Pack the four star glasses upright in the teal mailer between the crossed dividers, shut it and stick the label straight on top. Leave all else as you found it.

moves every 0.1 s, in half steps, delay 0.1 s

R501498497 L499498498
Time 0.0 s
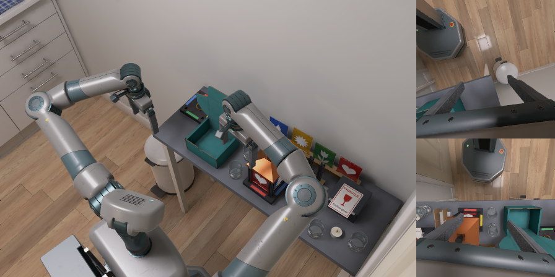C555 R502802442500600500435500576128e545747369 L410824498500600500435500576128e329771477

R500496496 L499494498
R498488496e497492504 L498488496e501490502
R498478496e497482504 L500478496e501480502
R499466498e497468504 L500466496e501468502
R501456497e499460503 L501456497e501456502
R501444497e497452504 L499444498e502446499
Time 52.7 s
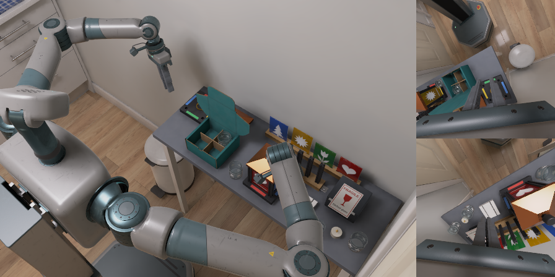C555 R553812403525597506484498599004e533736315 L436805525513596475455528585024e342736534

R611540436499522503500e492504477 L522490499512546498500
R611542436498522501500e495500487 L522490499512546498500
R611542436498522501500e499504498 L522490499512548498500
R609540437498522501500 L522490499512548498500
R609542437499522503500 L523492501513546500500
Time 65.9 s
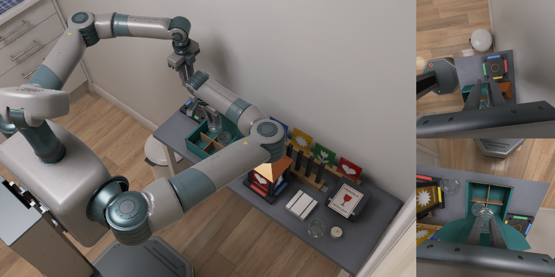C555 R478818492514598515424501565021e517742415 L455799526500600500564500577024e370728530

hold
hold
hold
R499496498500500500500
R499498498
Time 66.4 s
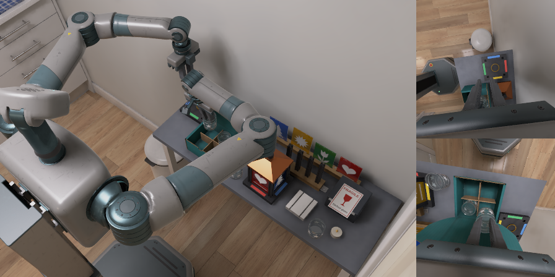C555 R475821496513598516423500564021e516744417 L455799526500600500564500577024e369728530

hold
hold
hold
R500496496
R502496495
hold
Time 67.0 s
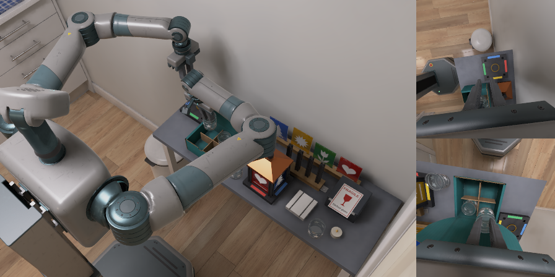C555 R475821496513598516423500564021e516744417 L455799526500600500564500577024e369728530

hold
R501498497
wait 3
R501506502
R502514504
R503532505
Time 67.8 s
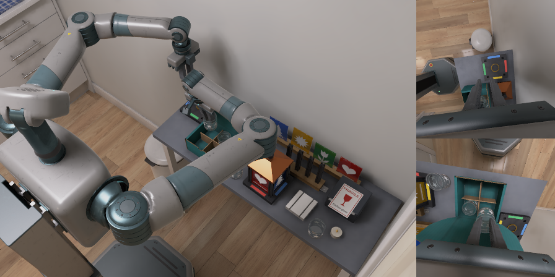C555 R476821496513598516423500564021e516744417 L455799526500600500564500577024e369728530

R502546504
R503564501
R499576498e488542504
R501574497e487544505
R498564496e487540505
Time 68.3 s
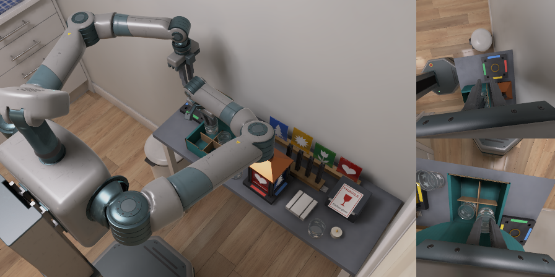C555 R476834497513598516423500564021e514752417 L455799526500600500564500577024e369728530

R499548498e491532500
R498536496
R501520497
hold
R499500498
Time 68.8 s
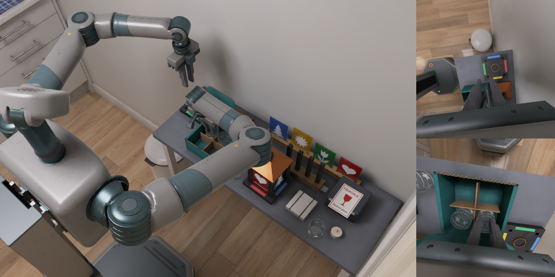C555 R476843497513598516423500564021e513757417 L455799526500600500564500577024e369728530

hold
R499498498500500500490
R499498498500498500490
R499498498500498500496
hold
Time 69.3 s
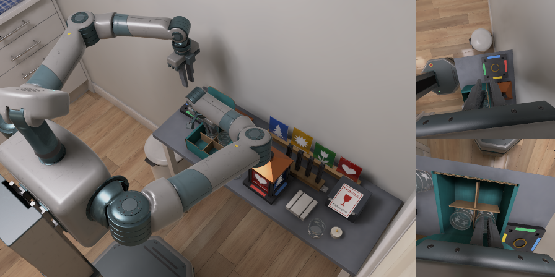C555 R476843497513598516423500564011e513757417 L455799526500600500564500577024e369728530

hold
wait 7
R499470498
R500442496500502500500
R506422481500512500500
R512426459500522500500
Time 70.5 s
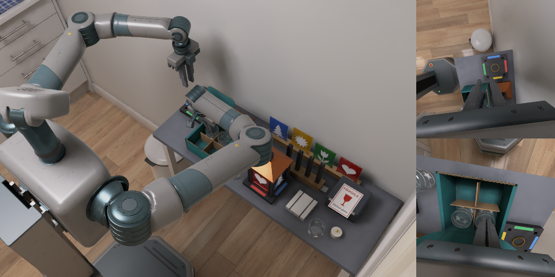C555 R476838497513598516423500564003e514753417 L455799526500600500564500577024e370728530

R521440437498534501500e532468467
R528452420498540501500e539474454
R540468404498544501500e545484440
R548482391499546503500e550494424
R556496384497546504500
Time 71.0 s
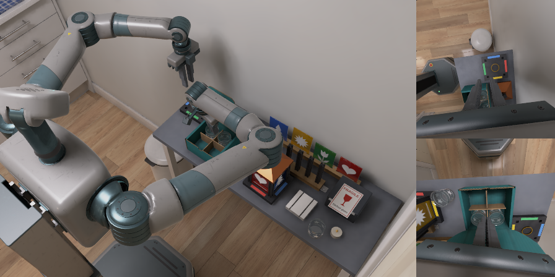C555 R482827482516598512442500582003e523748405 L455799526500600500564500577024e369728530

R562508383497546504500
R564518387496546502500
R564522394498544501500
R555520412498538501500
R543516432498530501500e521506437
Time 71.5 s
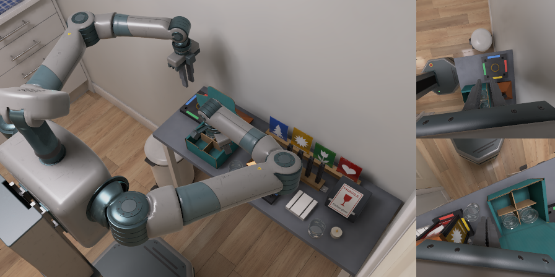C555 R495830458517598506473499596003e532751384 L455799526500600500564500577024e369728530

R525510457498518501500
hold
hold
hold
hold
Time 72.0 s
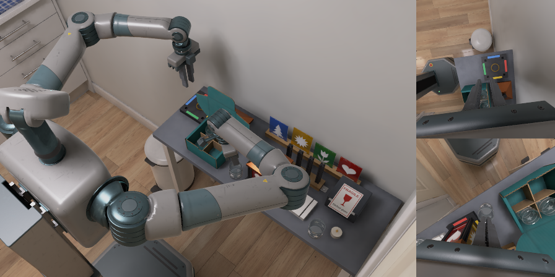C555 R499831451517598503483500599003e534751379 L455799526500600500564500577024e370728530

hold
R498496501
hold
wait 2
R499512498
R500526496
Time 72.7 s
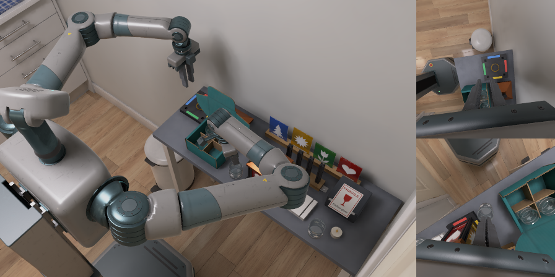C555 R499831452517598503483500599003e534751380 L455799526500600500564500577024e370728530

R500544496
R499554498
R499554498
R499548498
R499530498
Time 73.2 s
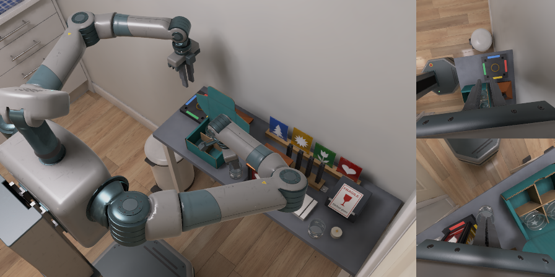C555 R500841451517598503483500599003e532757379 L455799526500600500564500577024e370728530

hold
hold
hold
R499498498500500500522
hold
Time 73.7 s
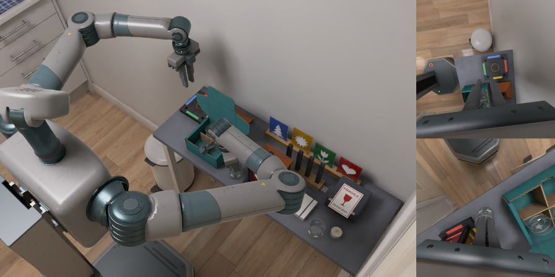C555 R500844451517598503483500599009e532758379 L455799526500600500564500577024e370728530

R497496499
R497496499
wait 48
R499496498
hold
R499490498
R499474498e503482505
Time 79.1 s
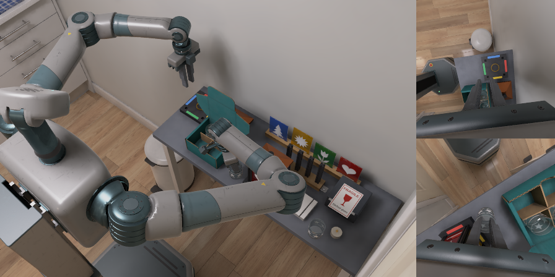C555 R500844451517599503483500599021e532758379 L455799526500600500564500577024e370728530

R497452499500498500500
R491428505500488500500
R481410510500476500500
R474400514500464500500
R471400518500458500500e503438519
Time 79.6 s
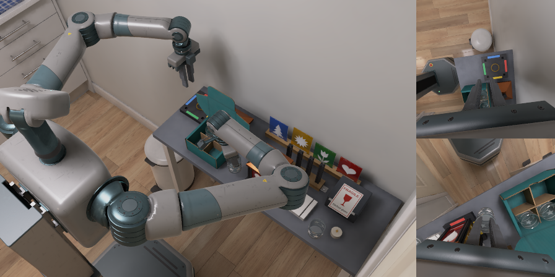C555 R498829453517599505472500596021e534750380 L455799526500600500564500577024e370728530

R472410519500456500500
R472428519499456498500
R463460533500456500500
R452488550500456500500
R437512570500456500500
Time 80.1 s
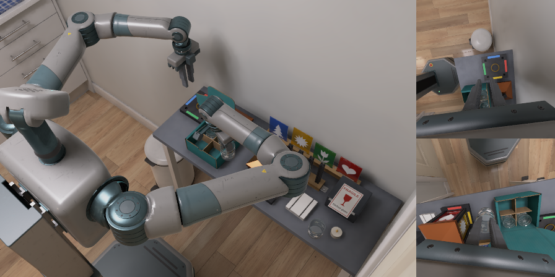C555 R491817459514598510442500582021e533741386 L455799526500600500564500577024e370728530

R429520579500456500500
R434522571500462500500e463512579
R448516555500472500500
R469508532502484499500
hold
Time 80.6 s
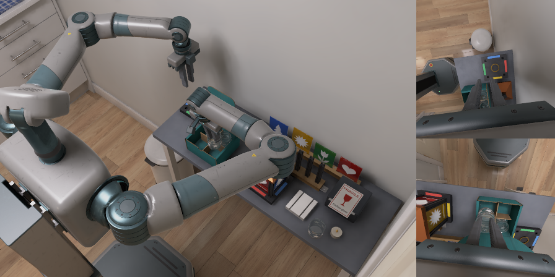C555 R479821473512599513424501565021e526743401 L455799526500600500564500577024e370728530

hold
hold
R499498498
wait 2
R498504496
R497512495500498500500
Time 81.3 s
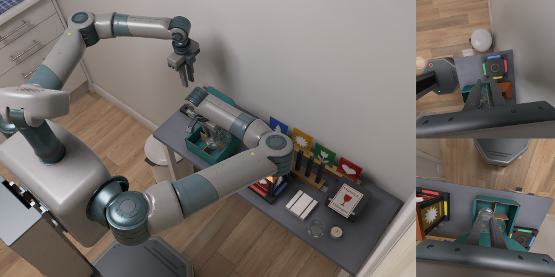C555 R478821474512598513423500564021e526744401 L455799526500600500564500577024e370728530

R497530495
R498546496
R499566498
R499576498
R498574496
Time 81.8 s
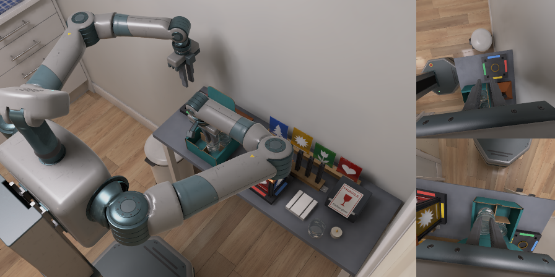C555 R478830473511598513423500563021e525751401 L455799526500600500564500577024e370728530

R499564498e493536499
R499548498
R499536498
R497522499
hold
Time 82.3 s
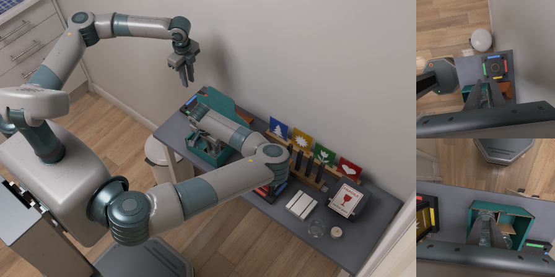C555 R478843473511598513423500563021e524757401 L455799526500600500564500577024e370728530

R499500498
R499498498500500500490
R499498498500500500490
R499498498500500500496
hold
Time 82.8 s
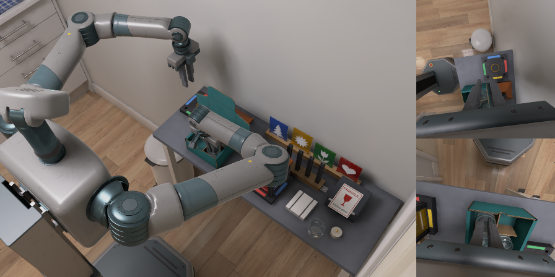C555 R478843473511598513423500563011e524757401 L455799526500600500564500577024e370728530

hold
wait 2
R499468498
R501438493
R506410472499498503500
R511404444496494505500e531440461
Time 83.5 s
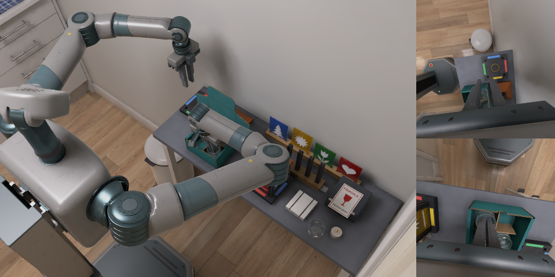C555 R478837473511598513423500563004e525753400 L455799526500600500564500577024e370728530

R519404417492490506500e541434437
R524412401489488508500
R542432392488490507500
R559454389489490506500
R578480391491492505500
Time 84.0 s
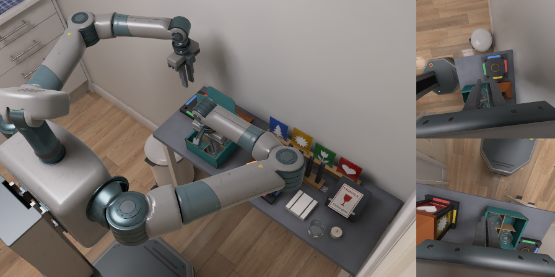C555 R484819455506599509419500558004e534741382 L455799526500600500564500577024e370728530

R589500394493494504500
R594510396493496504500e523492365
R595514397493496504500e515494367
R594512400495494503500e508488371
R594512400495494503500
